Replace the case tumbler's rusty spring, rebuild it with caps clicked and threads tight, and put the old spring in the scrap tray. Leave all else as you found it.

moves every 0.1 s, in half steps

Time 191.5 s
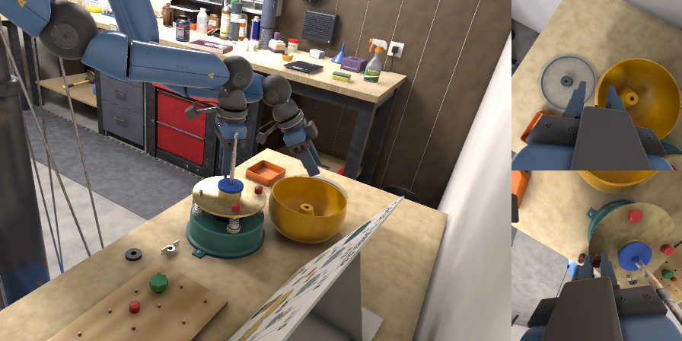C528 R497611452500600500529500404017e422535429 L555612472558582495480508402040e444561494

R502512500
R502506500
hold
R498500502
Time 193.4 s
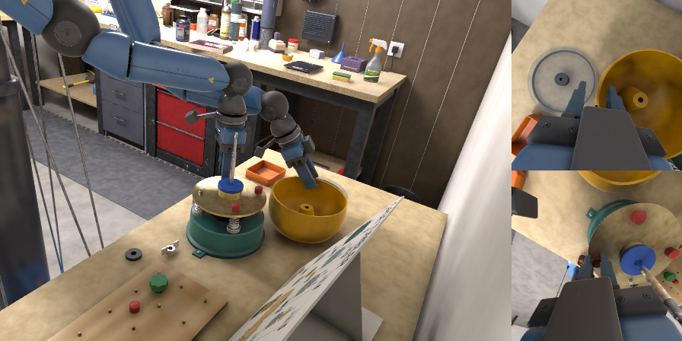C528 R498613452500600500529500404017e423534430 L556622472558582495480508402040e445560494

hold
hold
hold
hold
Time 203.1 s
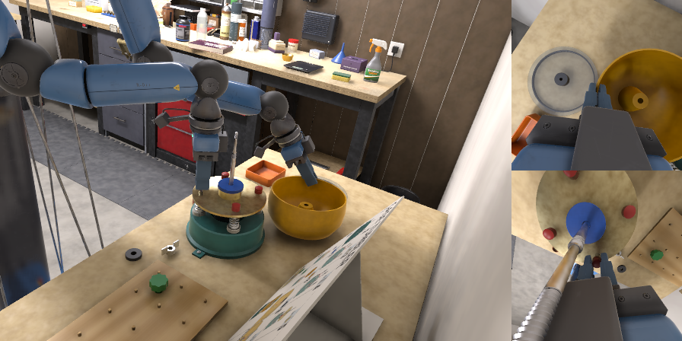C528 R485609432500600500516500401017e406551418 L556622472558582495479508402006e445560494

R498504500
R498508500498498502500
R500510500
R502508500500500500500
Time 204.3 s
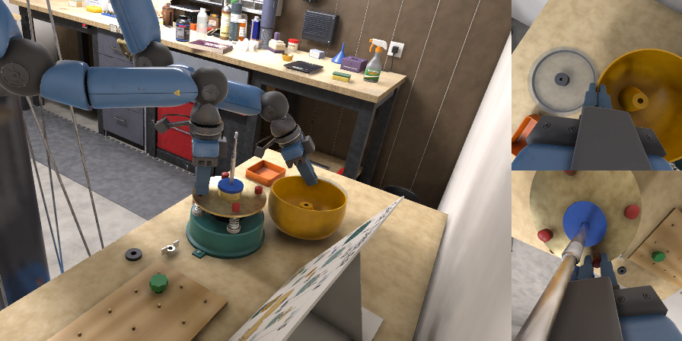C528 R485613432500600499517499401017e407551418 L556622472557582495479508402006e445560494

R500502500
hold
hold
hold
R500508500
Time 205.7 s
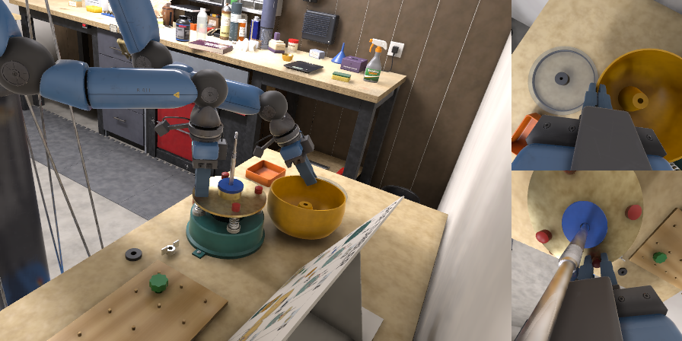C528 R485614432500600499517499401017e407551418 L555622472558582495479508402006e445560494

R500494500
hold
hold
R500494500500500498519
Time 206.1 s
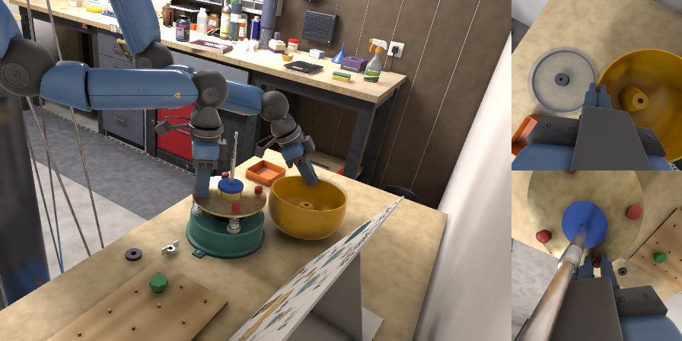C528 R485614432500600500517500401017e407551418 L556622472558582495480508402006e445560494

hold
hold
hold
hold
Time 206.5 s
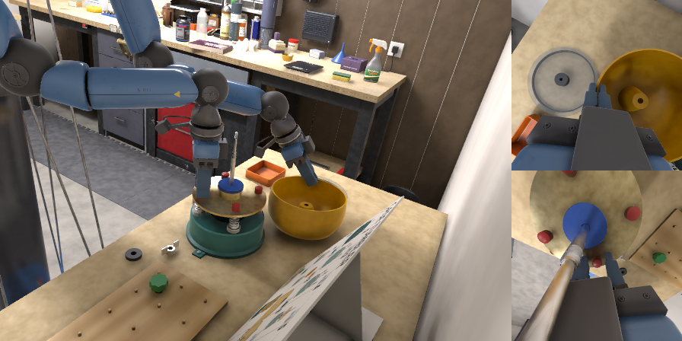C528 R486613432500600500517500401036e407551418 L556622472557582495479508402006e445560494

hold
R498498500 L498496500
R498484500 L500482500
R498470500500500500514 L498464498
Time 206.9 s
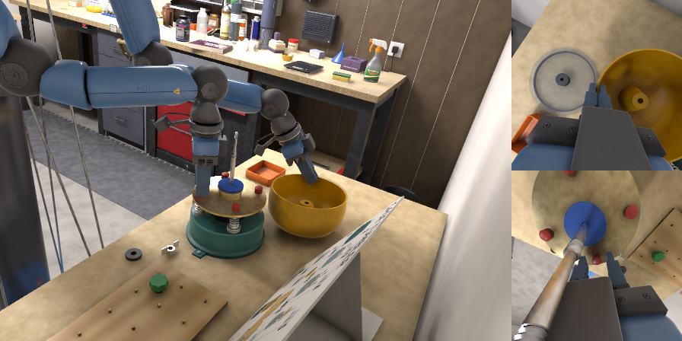C528 R485611432500600500517500401036e406551418 L556619472558582495479508402006e445560494

R496466499500498500500 L495436487498502500500
R491468494500494500500 L489410475500506500500
R472482480500476500500 L481392465500508500500
R451500463500454500500 L476384458500508500500
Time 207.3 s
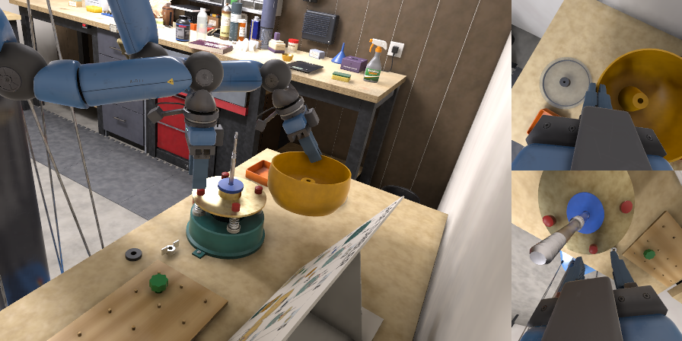C528 R481606429500600500530500405050e404553417 L553599466557582492475508404006e443561493

R431518449500436500500 L471384455502510500500
R423530441500422500500 L467382454502512500500
R424544443500414502500 L460384457500512500500
R431552449500412502500 L453388460500514500500
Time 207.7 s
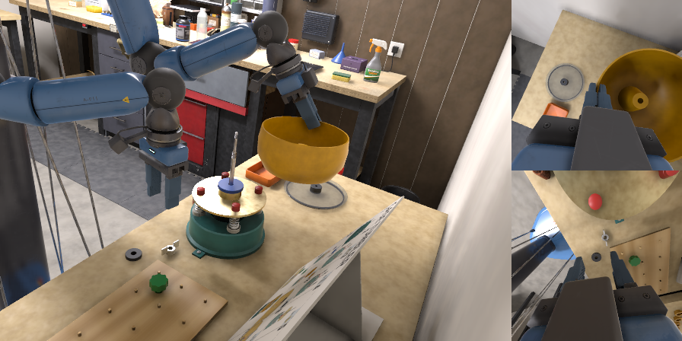C528 R465613416500600500579500439050e388561412 L545574457556582489466510407006e444560490

R440558457500416500500 L442392463502518500500
R449564463498420500500 L433398470502520500500
R461562471498434500500 L418414481502520498500
R475554483500452500500 L410432491502520498500
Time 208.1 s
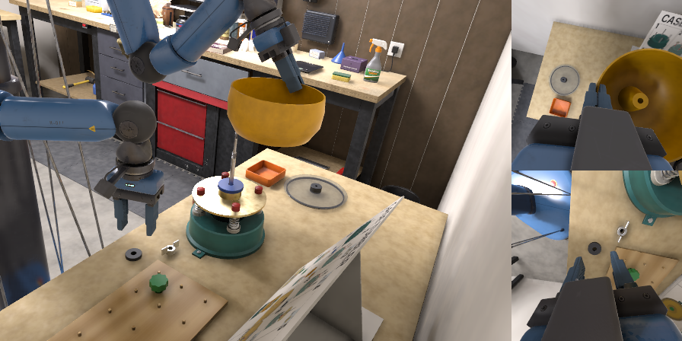C528 R456626409500600500599500485050e376564410 L531555451555582483454513412006e445560487

R486540491500472500500 L415466505502518498500
R495526497500486500500 L430496512502516498500
R498512500 L455512511500510500500
L478518508500504502500
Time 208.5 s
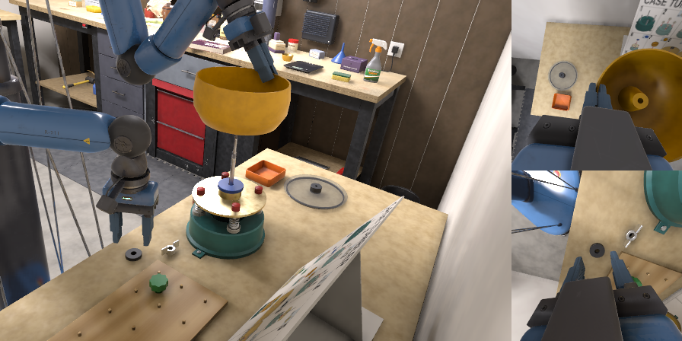C528 R454632408500600500600500499050e375565409 L516553453553582478444515418006e436563490

L493512505
hold
hold
hold
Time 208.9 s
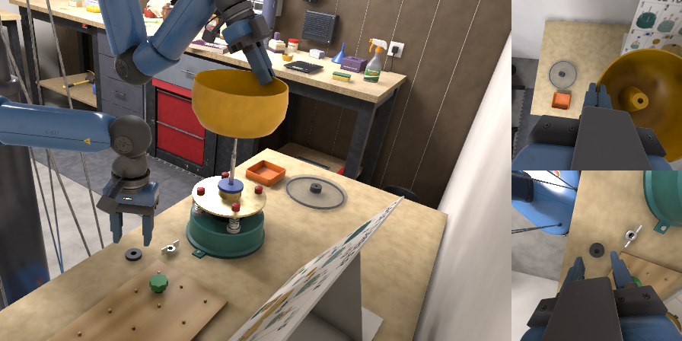C528 R454632408500600500600500499050e375565409 L516554453553582479444515419006e435563491

hold
hold
hold
R500512500
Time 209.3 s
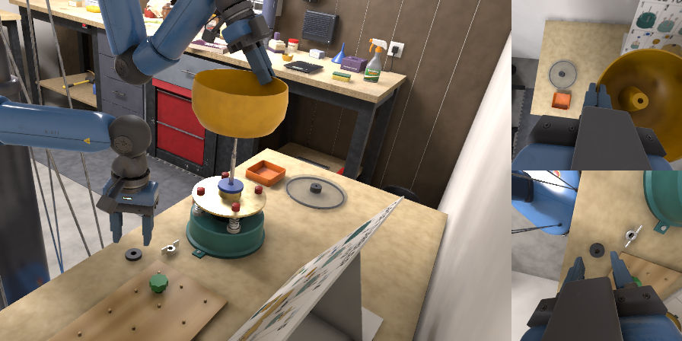C528 R454632408500600500600500499050e375565409 L516554453553582479444515419006e435563491

R502526500
R502536500
R500538502
R498528502
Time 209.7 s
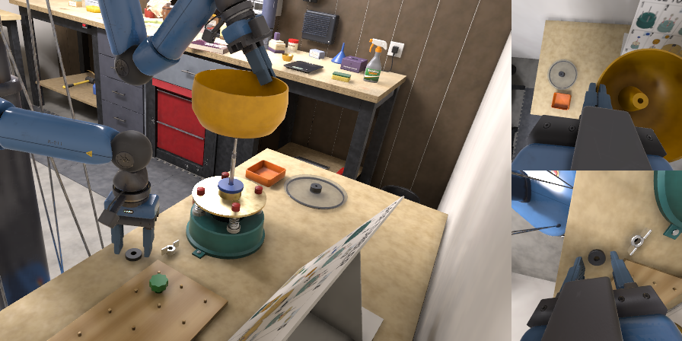C528 R454639408500600500600500499050e376564409 L516554453553582479444515419006e435563491

R500518500
R500508500
hold
R498500500500500498460
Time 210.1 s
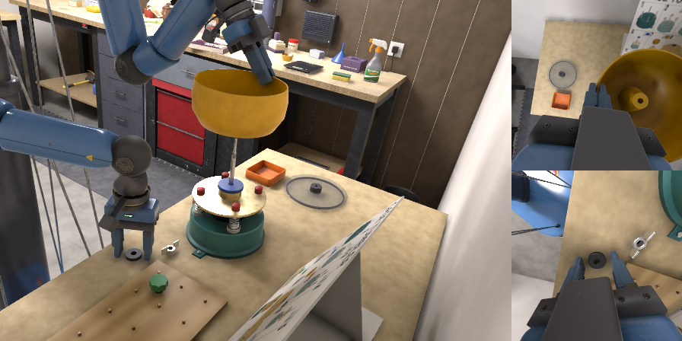C528 R454642408500600500600500499050e376564409 L516554453553582479444515419006e435563491

R500500500500500498460
R500500500500500500460
hold
R500498500500500500460
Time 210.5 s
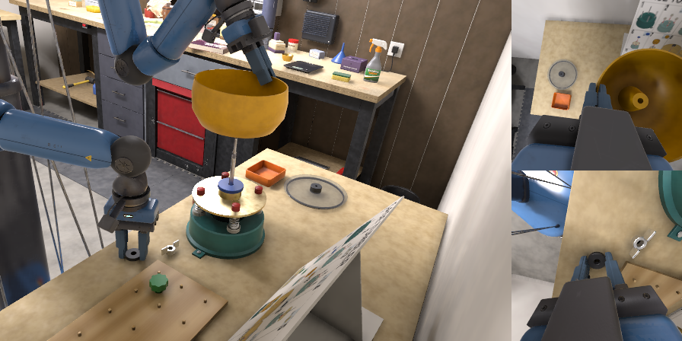C528 R454642408500600500600500499031e376564409 L516554453553582479444515419006e435563491

hold
hold
L498498500
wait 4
L498514500
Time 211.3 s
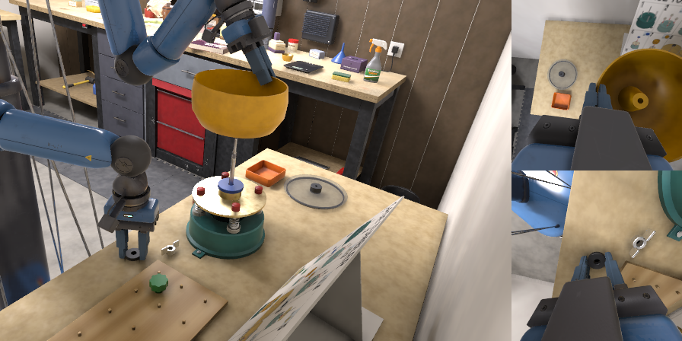C528 R454642408500600500600500499031e376564409 L516554453553582479444515419006e435563491

L498534502
L498550502
L498560502
L498568500
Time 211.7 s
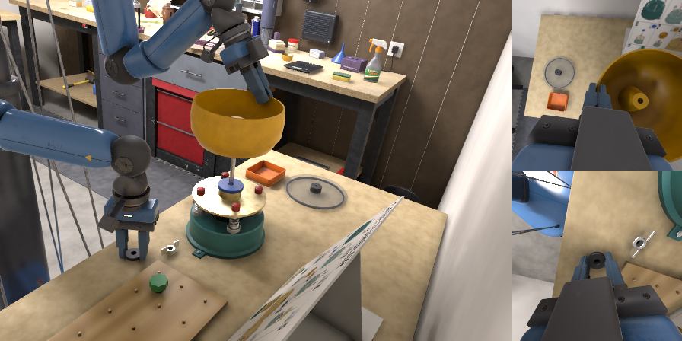C528 R454642408500600500600500499031e376564409 L515567453553582479444515418006e428565494

L498568500
L498568500
L498566502
L498556502
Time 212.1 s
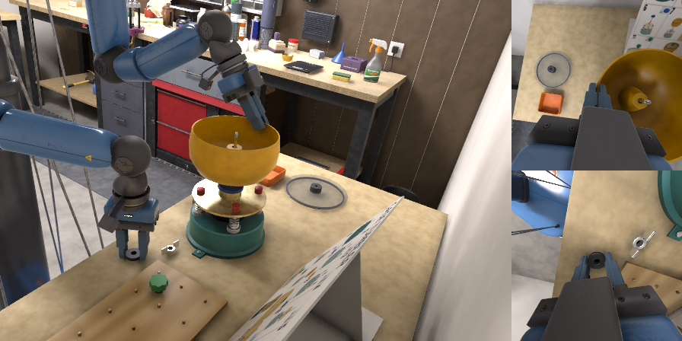C528 R454642408500600500600500499031e376564409 L515582453553582479444515419006e419566498

L498542500
L498530500
L498518500
L498508500
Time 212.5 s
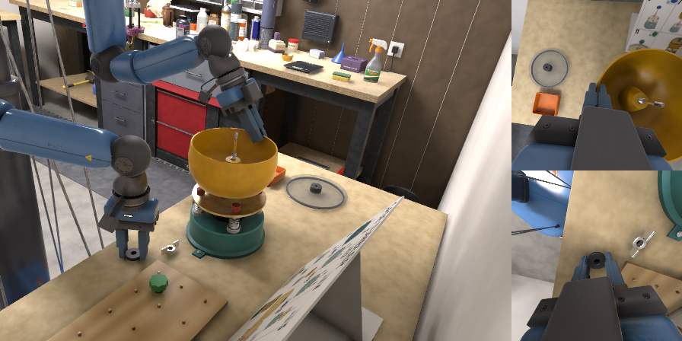C528 R454642408500600500600500499031e376564409 L515588453553582478444515419006e417566500

hold
hold
L500504500500500500534
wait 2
R500500500
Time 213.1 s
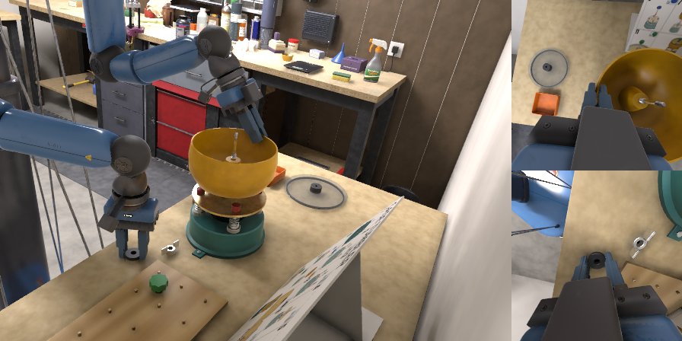C528 R454642408500600500600500499031e376564409 L515588454553582478444514418008e417566500

hold
L500498500
hold
hold
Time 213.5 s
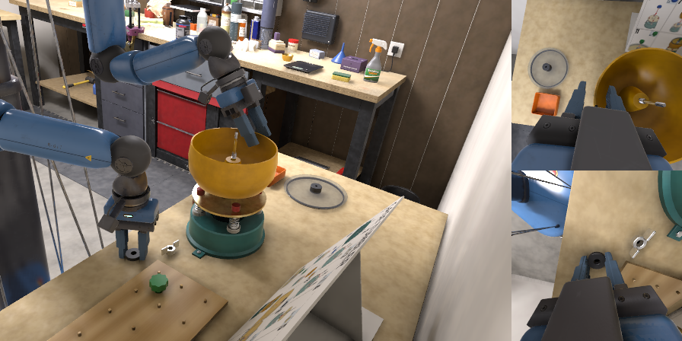C528 R454642408500600500600500499031e376564409 L515588453553582478444515418040e417566500

R500492500 L500490500
R500478500 L500472500
R504454501499502496500 L500460500500500500514
R509426504498504489500 L502456500
